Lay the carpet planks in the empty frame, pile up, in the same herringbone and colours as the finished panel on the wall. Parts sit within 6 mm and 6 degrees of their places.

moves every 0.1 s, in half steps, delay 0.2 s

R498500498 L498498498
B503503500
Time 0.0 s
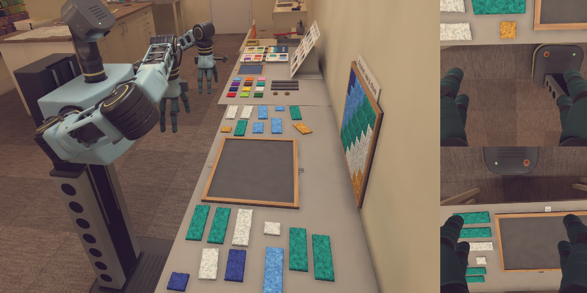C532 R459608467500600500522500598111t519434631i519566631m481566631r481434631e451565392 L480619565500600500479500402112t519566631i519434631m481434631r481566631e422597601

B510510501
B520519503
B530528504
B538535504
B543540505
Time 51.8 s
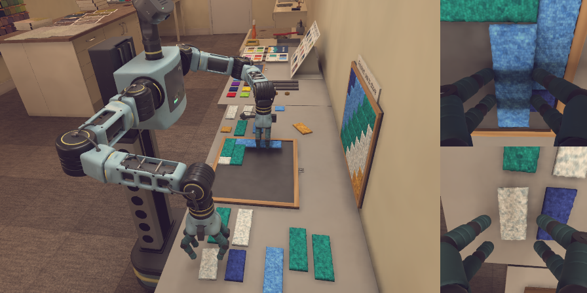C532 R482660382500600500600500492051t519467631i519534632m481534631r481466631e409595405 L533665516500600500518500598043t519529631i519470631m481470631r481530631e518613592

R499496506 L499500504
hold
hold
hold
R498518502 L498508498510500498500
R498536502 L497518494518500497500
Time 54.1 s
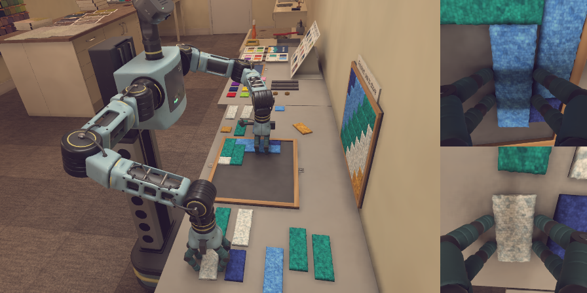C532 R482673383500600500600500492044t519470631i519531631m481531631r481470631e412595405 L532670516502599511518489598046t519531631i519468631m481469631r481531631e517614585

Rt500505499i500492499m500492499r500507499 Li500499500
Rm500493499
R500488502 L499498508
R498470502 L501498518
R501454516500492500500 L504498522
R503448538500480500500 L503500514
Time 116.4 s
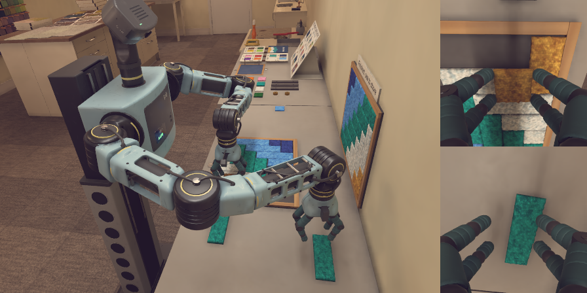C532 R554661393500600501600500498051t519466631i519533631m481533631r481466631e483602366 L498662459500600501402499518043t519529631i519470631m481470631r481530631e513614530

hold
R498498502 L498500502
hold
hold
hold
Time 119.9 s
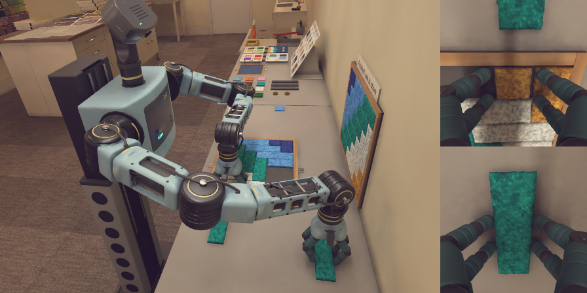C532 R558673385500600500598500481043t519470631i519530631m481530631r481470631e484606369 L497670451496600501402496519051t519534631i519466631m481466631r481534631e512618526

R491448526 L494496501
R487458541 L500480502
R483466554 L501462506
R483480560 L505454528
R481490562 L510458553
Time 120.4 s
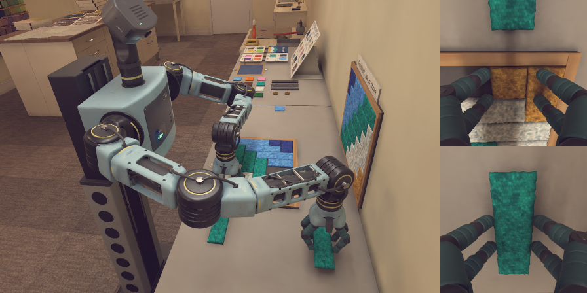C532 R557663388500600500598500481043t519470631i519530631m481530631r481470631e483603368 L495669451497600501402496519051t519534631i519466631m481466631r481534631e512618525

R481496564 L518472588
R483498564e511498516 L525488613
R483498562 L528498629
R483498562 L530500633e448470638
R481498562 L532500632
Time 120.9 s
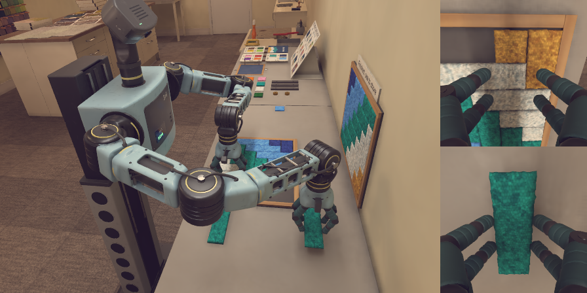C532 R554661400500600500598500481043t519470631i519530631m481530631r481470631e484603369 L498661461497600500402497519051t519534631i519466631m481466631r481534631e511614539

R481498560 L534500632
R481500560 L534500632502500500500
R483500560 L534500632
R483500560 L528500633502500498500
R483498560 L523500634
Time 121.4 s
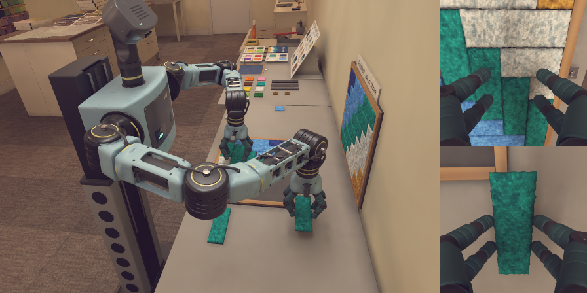C532 R550661416500600500598500481043t519470631i519530631m481530631r481470631e487603373 L506661494497600500402497519051t519534631i519466631m481466631r481534631e495607569

R481498560 L512498634
R481498560 L500498634
R481498560e514496532 L490498634
R482498558 L482498633502500498500
R482498558 L477498632e382454511
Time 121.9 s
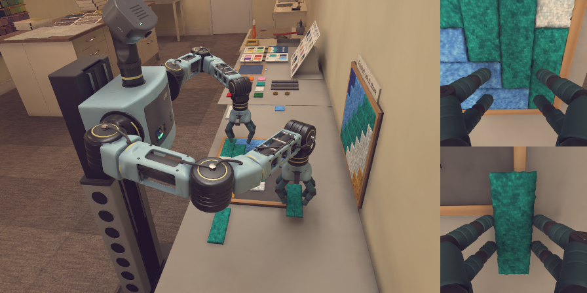C532 R547661430500600500598500481043t519470631i519530631m481530631r481470631e489604379 L511661524497600500402498519051t519534631i519466631m481466631r481534631e469596586

R482500558 L477498632
R482500558 L479498632
R482500558 L481500632
R483498560 L483500631
R481498560 L486498633e453488490
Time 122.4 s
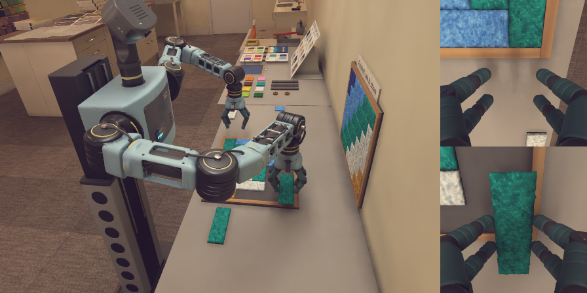C532 R544661442500600500598500481043t519470631i519530631m481530631r481470631e492604386 L507661551499600500402499519051t519534631i519466631m481466631r481534631e443585589

R481498560 L488496634502500498500e466498492
R480500559 L492494634
R482502558502498500500 L494494633
R484506556 L497494629
R487514549 L498496610
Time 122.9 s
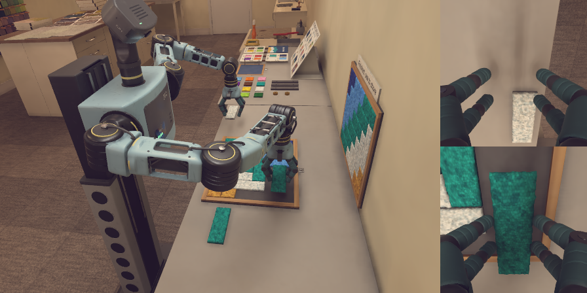C532 R540661456500600500598500481043t519470631i519530631m481530631r481470631e494604396 L504661581499600499402499518051t519534631i519466631m481466631r481534631e432582587

R487522539500500500500 L499496586
R490518522 L499496551
hold
L498498502
hold
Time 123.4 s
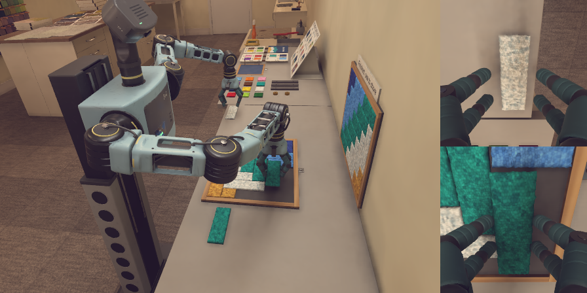C532 R537665468500600500598500482043t519470631i519530631m481530631r481470631e494606404 L504660608500600499402500518051t519534631i519466631m481466631r481534631e433582587

hold
hold
hold
L499498496
R497498496
hold
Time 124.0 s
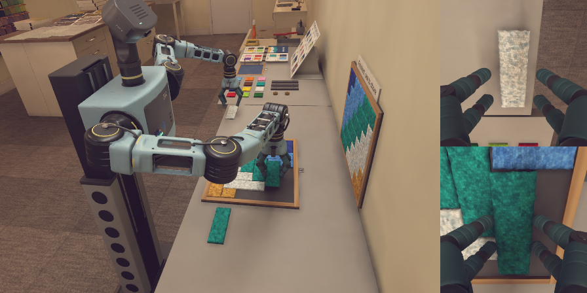C532 R537665468500600500598500482043t519470631i519530631m481530631r481470631e494606404 L504660608499600500402499518051t519534631i519466631m481466631r481534631e433582587

L497498496
hold
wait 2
R500510500502500510500 L499516504
R500520500503500518500 L499534508
R500526502503500518500 L500548512
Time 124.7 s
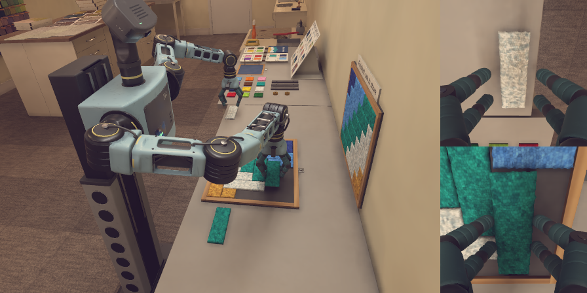C532 R537665468500600500598500482043t519470631i519530631m481530631r481470631e494606404 L504660608500600500402500518051t519534631i519466631m481466631r481534631e433582587

R500524500502500512500 L500550510
R498516498501500506500 L499542506
R498508498 L498532500
L498520498
R498502500 L498510498e502512502
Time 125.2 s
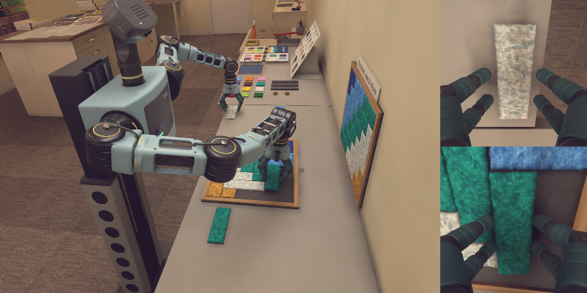C532 R537670468489599502598511482043t519470631i519530631m481530631r481470631e493609408 L504670610499600500402499518051t519534631i519466631m481466631r481534631e437584588

R498500500 L498504498e498510500
Le498508500
hold
hold
hold
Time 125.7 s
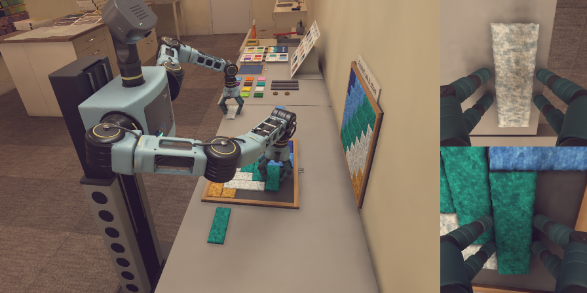C532 R537670468489599502598511482043t519470631i519530631m481530631r481470631e493609409 L504673610500600500402500518051t519534631i519466631m481466631r481534631e438586589

Rt500503499i500496499m500496499r500504499 Lt500495500i500505500m500505500r500495500
Rt500501500i500499500m500499500r500501500
Rt500499500i500501500m500501500r500499500 Lt500495500i500505500m500505500r500495500
Rt500496500i500503500m500503500r500497500 Lt500498500i500504499m500504499r500496499
Ri500503500m500503500r500497500 Lt500496500i500507499m500507499r500493499
Rr500497500 Lr500494499
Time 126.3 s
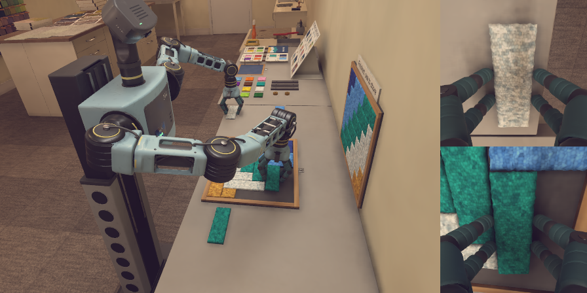C532 R537670468489599502598511482044t519470631i519530631m481530631r481470631e493609409 L504673610500600500402500518045t519530631i519468631m481469631r481531631e438586589

Ri500502500m500502500 L498496498t500496499
R492498499r500499500 L498480498t500497499
R486498501 L499460494500502500500
L499448474500510500500
R493496497 L502450447500520498500
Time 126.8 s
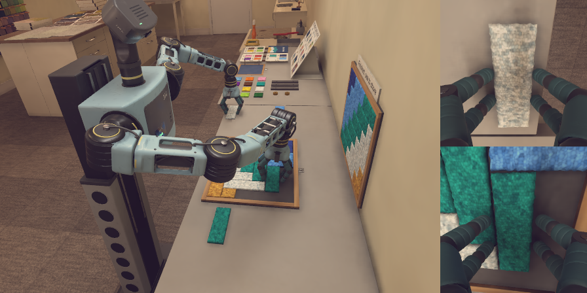C532 R537670468489599502598511482051t519466631i519533631m481533631r481466631e493609409 L504673610500600500402500519043t519529631i519470631m481470631r481529631e437586589

R499480496 L507458413500528500500
R499462494e506478497 L510466388500532500500
R491452485e507474480 L512478374500534500500
R480454471 L511490370498534500500
R469468451500500498500 L510496368498534500500
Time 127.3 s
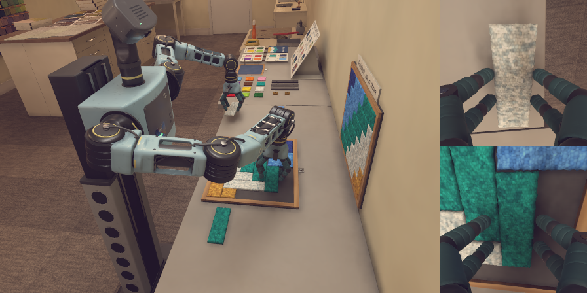C532 R536667468489599502598511482051t519466631i519534631m481534631r481466631e494608407 L506662597500600501406500533043t519529631i519470631m481470631r481529631e433583587

R460484438 L510498368498534500500
R455496431500500498500 L510498366498536500500
R453500429500500498500 L510500368498536500500
R454500427500500498500 L510500368498534500500
R454500427e473498420 L511500370498534498500
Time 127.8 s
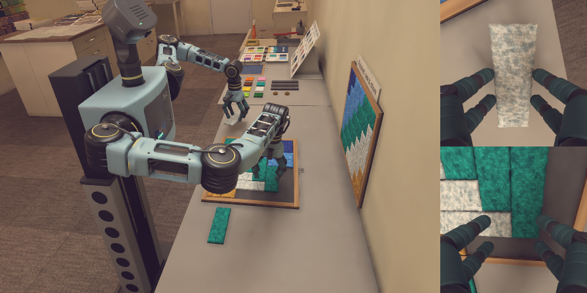C532 R529661458491600502598509482051t519466631i519534631m481534631r481466631e493606393 L508661568500600501418499557043t519529631i519470631m481470631r481529631e438583588

R454500427500500498500 L511498370498534498500
R452500427 L511498370498534500500
R452500427498500498500 L510498368498534500500
R454500427 L510498368498534500500
R454500429498500498500 L511498370498536498500
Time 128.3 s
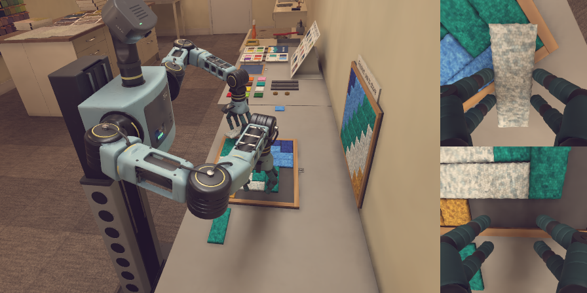C532 R521661444494600502598507482051t519466631i519534631m481534631r481466631e486606374 L511661542500600500434500575043t519529631i519470631m481470631r481529631e456590589

R454500429 L511498370500536498500e624550443
R452500427500500498500 L509498370500534498500e621544429
R454500427 L509498370500534500500e617538418
R454500427500500498500 L509498370498534500500
R454500429 L511498370498534500500
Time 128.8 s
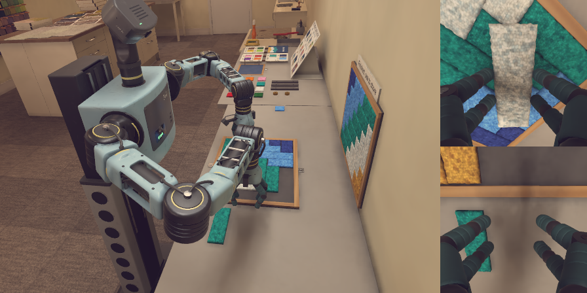C532 R511661428496600501598505482051t519466631i519534631m481534631r481466631e476606359 L514661513500600500456500590043t519529631i519470631m481470631r481529631e484602579

R454500429 L511500370498534498500
R453498429498500498500 L511500370498534498500
R453498429 L511498370498534498500
R453496429500500498500 L509498370498536498500
R454496429500500498500 L509502370498536498500
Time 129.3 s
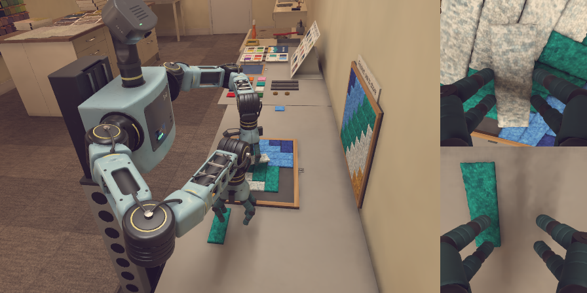C532 R500661410498600501598503482051t519466631i519534631m481534631r481466631e460604346 L517661481500600501484499599043t519529631i519470631m481470631r481529631e505609556

R455494433 L510506374498534498500e530498375
R461496442498500498500 L511516392498532498500
R469496455 L509522417498528498500
R481498475 L505520452498518498500
hold
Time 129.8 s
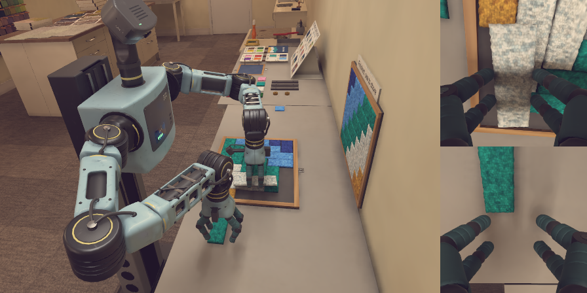C532 R490660395500600501598500482051t519466631i519534631m481534631r481466631e440600338 L519662452500600501511499599043t519529631i519470631m481470631r481529631e514610528

hold
hold
hold
hold
hold
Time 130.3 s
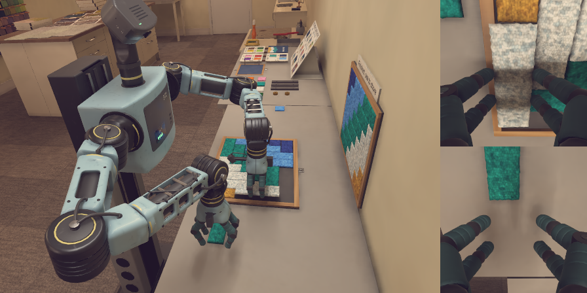C532 R488660392500600500598500482051t519466631i519534631m481534631r481466631e435599337 L520665446500600500518500598043t519529631i519470631m481470631r481529631e514611522

hold
R501498504 L499500506
hold
hold
R498500502 L498498502
hold
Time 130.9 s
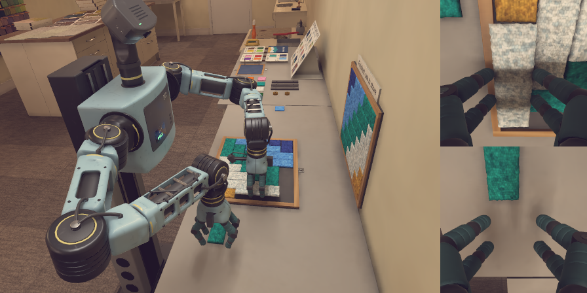C532 R488660392500600500598500482051t519466631i519534631m481534631r481466631e435599337 L520665446500600500518500598043t519529631i519470631m481470631r481529631e514611523

hold
L499506504502500498500
R498498502 L499512504505500493500
L497520505
L496520503503500493500
L496516503
L496510503
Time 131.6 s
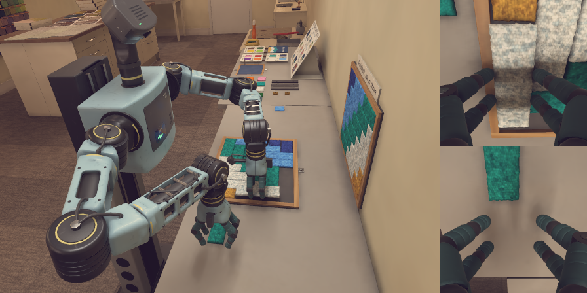C532 R488660392500600500598500482051t519466631i519534631m481534631r481466631e435599337 L520667446503600502518497598043t519529631i519470631m481470631r481529631e514611522

L494504503
L492500503
L492500503
hold
hold
